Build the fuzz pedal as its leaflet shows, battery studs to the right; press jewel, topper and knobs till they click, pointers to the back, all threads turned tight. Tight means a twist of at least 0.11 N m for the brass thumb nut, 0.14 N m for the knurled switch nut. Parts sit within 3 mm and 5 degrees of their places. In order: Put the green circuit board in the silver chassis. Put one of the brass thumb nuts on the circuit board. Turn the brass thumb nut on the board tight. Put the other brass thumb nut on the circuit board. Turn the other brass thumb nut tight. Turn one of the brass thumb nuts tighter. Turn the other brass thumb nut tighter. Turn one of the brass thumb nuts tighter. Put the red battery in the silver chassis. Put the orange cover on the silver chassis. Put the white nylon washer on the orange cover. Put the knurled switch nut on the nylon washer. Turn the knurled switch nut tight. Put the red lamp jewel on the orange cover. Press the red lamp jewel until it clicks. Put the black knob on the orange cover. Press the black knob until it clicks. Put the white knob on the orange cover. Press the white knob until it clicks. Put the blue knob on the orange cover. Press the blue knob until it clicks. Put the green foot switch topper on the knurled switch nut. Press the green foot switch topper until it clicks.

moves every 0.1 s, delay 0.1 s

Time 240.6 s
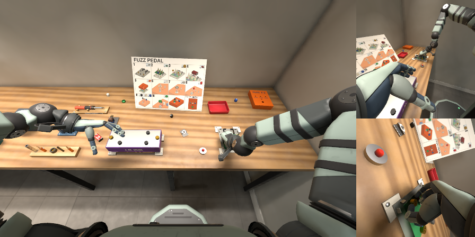C551 R559656331524597506476500597012t514522590i514556591m505537562r492534555e588548293 L438605307550567444425500433080t513510603i518411604m503411605r489410602e392529264 E500552

R504500498500487500500
R504500498500484500500
R502500499500484500500i500500501
R500499500500484500500
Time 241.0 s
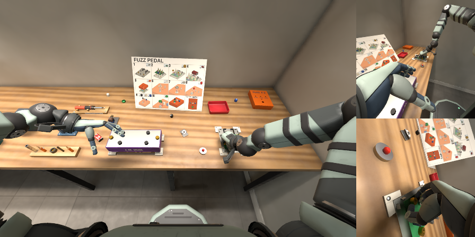C551 R559657331523597510458501591012t514522590i514556591m505537562r492534555e595549288 L438605307550567444425500433080t513510603i518411604m503411605r489410602e392529264 E500552

R500499500500483500500
R500499499500483500500
R500499499500484501500
R501500499500484501500
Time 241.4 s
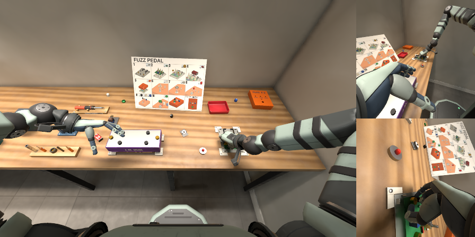C551 R559656331520597515437501577012t514522590i514556592m505537562r492534555e599549284 L438605307550567444425500433080t513510603i518411604m503411605r489410602e392529264 E500552

R500500499500485500500
R500500499500491500500
hold
hold
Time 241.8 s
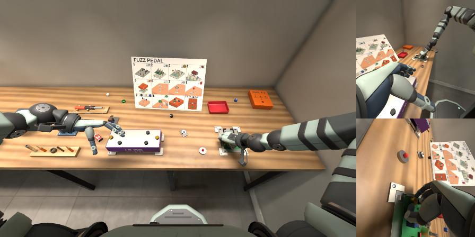C551 R559656331516597519424500565012t515522590i514556592m505537562r492534555e600549284 L438605307550567444425500433080t513510603i518411604m503411605r489410602e392530264 E500552

Rt499501500
Rt499502500i500498499
Rt500505500i501494499
Ri501495500
Rt499499500i500495500
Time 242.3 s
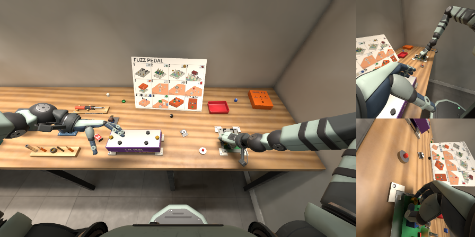C551 R559656331516597518424500566008t515524591i515553592m505537562r492534555e600549284 L438605307549567444425500433080t513510603i518411604m503411605r489410602e392530264 E500552

Rt499501499i500498499
Rt500508496i501492495m500500498r500500499
R501499499t501517492i503486491m500500497r500500497
Rt502520489i504482487
Rm500500497
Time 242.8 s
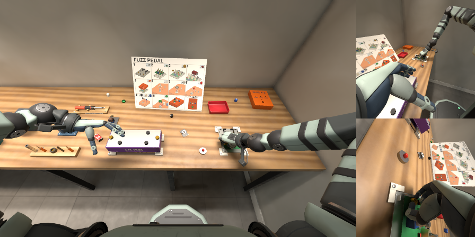C551 R559656331516597518425500566005t516527589i515551591m505537560r492534553e600549284 L438605307550567444425500433080t513510603i518411604m503411605r489410602e392529264 E500552

Rt501520489i504480487r500500498
Ri504480486m500500497r500500498
Rr500500498
Rt502520488m500500497r500500498
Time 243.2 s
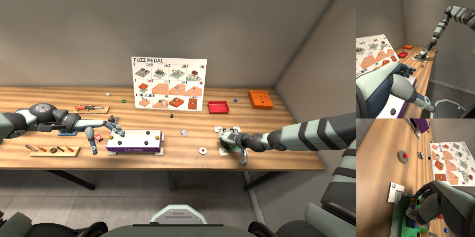C551 R559656331516597519425500566004t516527590i515551592m505537556r492534551e600549284 L438605307550567444425500433080t513510603i518411604m503411605r489410602e392529264 E500552

R501500499500501500500
R501500499500506500500m500500498r500501498
R501500499500510500500e499502502
R501500499500512500500
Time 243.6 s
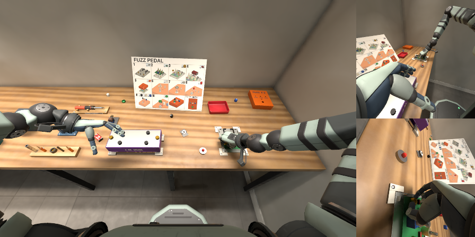C551 R559656331518597517430500572004t515527590i515551592m505537554r492535548e600549284 L438605307550567444425500433080t513510603i518411604m503411605r489410602e392529264 E500552

R501500499500513500500t502516490i503483488m500501499r500501498
R502500499500514500500t502511493i502487492
R502500499500514500500t503514492i503485491m500501499
R501500499500513500500t503516490i502483489r500501500
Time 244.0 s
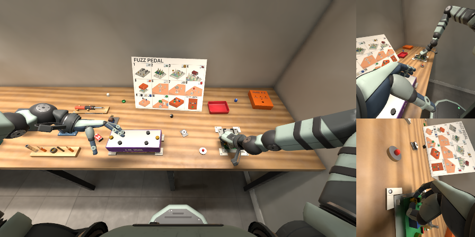C551 R559656331521597513446500584004t514527590i517551591m505538553r492536546e598549286 L438605307550567444425500433080t513510603i518411604m503411605r489410602e392530264 E500552

R501500498500513500500t503518489i502482488
R503499499501514500500t505520487i505480486
R503499499501514500500
R504499499500514499500
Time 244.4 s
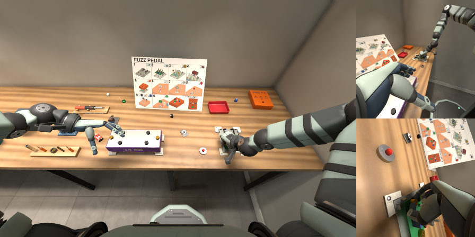C551 R559656331523597509464499593005t512527590i515551591m505538552r492537547e593548290 L438605307550567444425500433080t513510603i518411604m503411605r489410602e393529264 E500552

R504500499499513499500
R504500499500508500500
R504500499500504500500
Rt508521486i504481487
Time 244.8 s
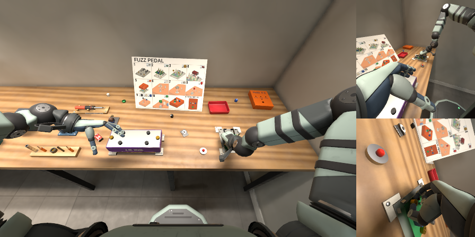C551 R559656331524597506475500597005t511527591i515550591m505538552r492537547e589548292 L439605307550567444425500433080t513510603i518411604m503411605r489410602e393529264 E500552

hold
R501500499500500500500
hold
hold
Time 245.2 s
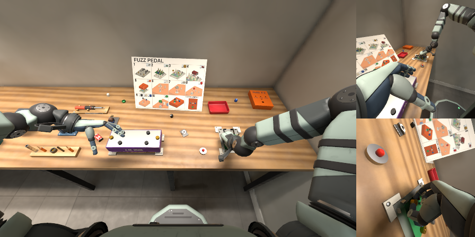C551 R559657331524597506475500597005t512527591i516550591m505538552r492537547e588548293 L438605307550567444425500433080t513510603i518411604m503411605r489410602e393529264 E500552

hold
R501499499500500500500
hold
hold
Rt508522485
R501499499500500500500
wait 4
Rt506513493i502489494
Rt500501500i500499500
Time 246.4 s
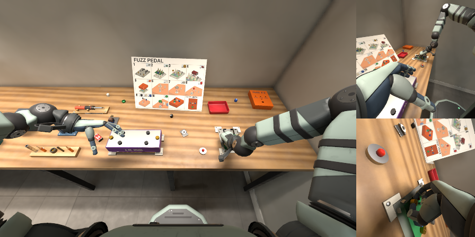C551 R559656331524597506474500597005t513527591i517550591m505538552r492537547e588548293 L438605307550567444425500433080t513510603i518411604m503411605r489410602e392529264 E500552

R500500499t499499500i499501500
Ri498501500
Rt499499500i499501500
Rt500498500i499502500
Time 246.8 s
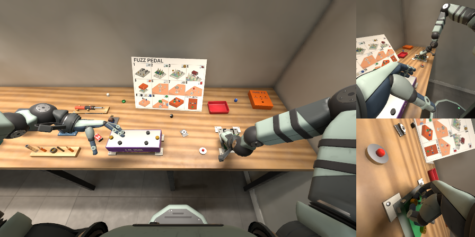C551 R559657331524597506475500597007t512525591i516551592m505538552r492537547e588548293 L438605307550567444425500433080t513510603i518411604m503411605r489410602e392530264 E500552

Rt500495500i499505500
Rt501496499i499505500m500499504r500499504
Rt502498500m500498506r500497505
Rt502501500m500499507r500498506
Rm500500505r500499504
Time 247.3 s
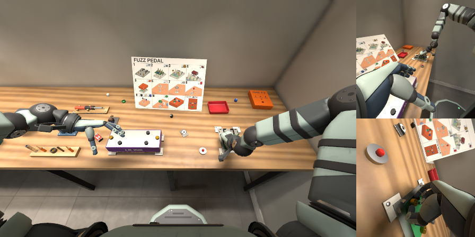C551 R558657331524597506475500597012t513521591i515556592m505536557r492534551e588548293 L438605307550567444425500433080t513510603i518411604m503411605r489410602e392530264 E500552

Rm500500504r500500503
Rr500500502
hold
Rr500500501
R501498499i499501500
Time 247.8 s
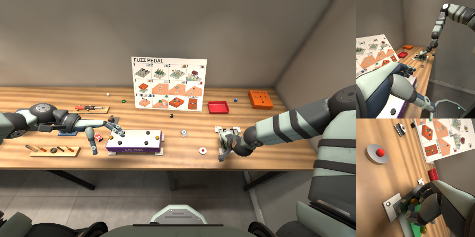C551 R558657331524597506475500597011t514522591i515556592m505536562r492534555e588548293 L438605307550567444425500433080t513510603i518411604m503411605r489410602e392530264 E500552

R503496499500501500500
R504493498
R503490498
R502486499
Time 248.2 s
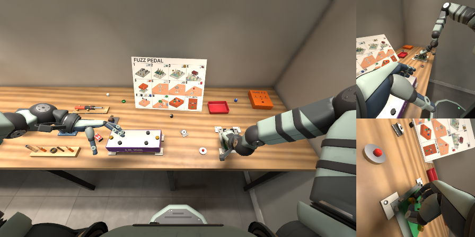C551 R559654330524597506476500597012t514522591i514557592m505536562r492534555e588545291 L438605307550567444425500433080t513510603i518411604m503411605r489410602e392530264 E500552

R501478500500501501500
R503472499499503504500
R507470499498506509500
R511473499498508513500
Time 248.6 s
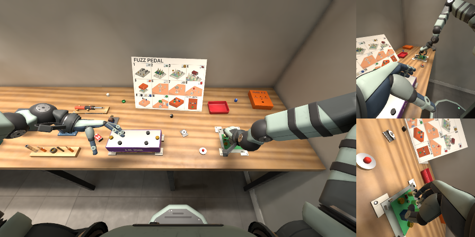C551 R561641330515599503482500598012t514522591i514557592m505536562r492534555e593537283 L438605307550567444425500433080t513510603i518411604m503411605r489410602e393530264 E500552

R513478499498509515500
R512485499498509516500
R511492500498509516500
R511496500499510515500e526517477
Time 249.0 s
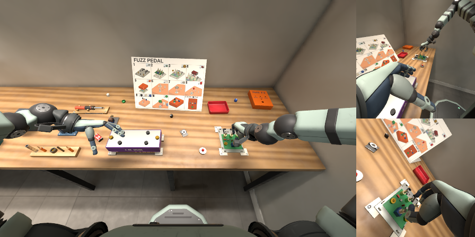C551 R565636331494600500494500600012t514522591i514557592m505536562r492534555e605538270 L438605307550567444425500433080t513510603i518411604m503411605r489410602e392530264 E500552

R511499499500509515500e525520477
R512499498500509515500e523520476
R512499498501510515500
R512501499502510515500
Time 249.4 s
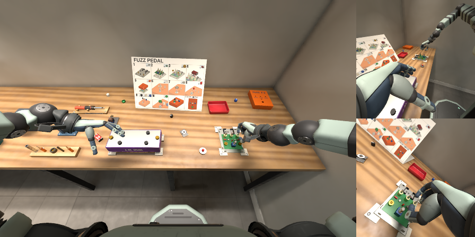C551 R569636330472596502509500600012t514522591i514557592m505536562r492534555e615547259 L438605307550567444425500433080t513510603i518411604m503411605r489410602e392530264 E500552

R511504499502509515500
R511509498502509515500
R511515498503509515500
R510520498504509514500
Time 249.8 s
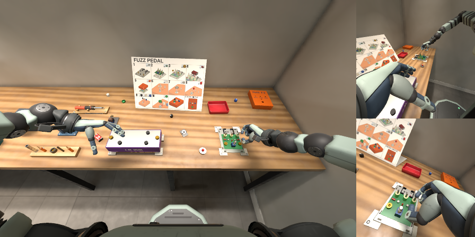C551 R573639331451587511522500597012t514522591i514557592m505536562r492534555e622560249 L438605307549567444425500433080t513510603i518411604m503411605r489410602e392530265 E500552

R508523497504508512500
R507520498503507510500
R506515498502505507500
R503509498502503504500
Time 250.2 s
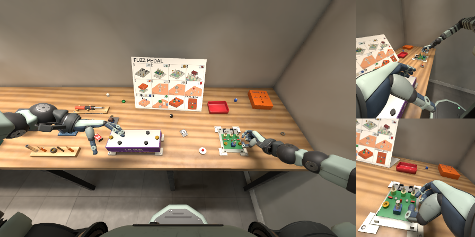C551 R576648331440578520532500595012t514522591i514557592m505536562r492534555e624571245 L438605307549567444425500433080t513510603i518411604m503411605r489410602e392530265 E500552

R501503498501501502500
hold
hold
R500499499
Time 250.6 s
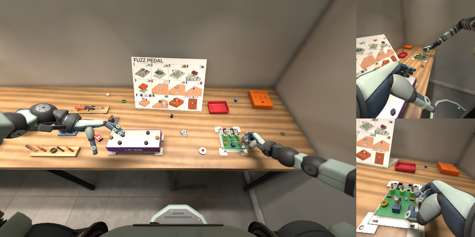C551 R576649331439576521533500594012t514522591i514557592m505536562r492534555e624572245 L438605307549567444425500433080t513510603i518411604m503411605r489410602e392530265 E500552

hold
hold
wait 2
R499498498
hold
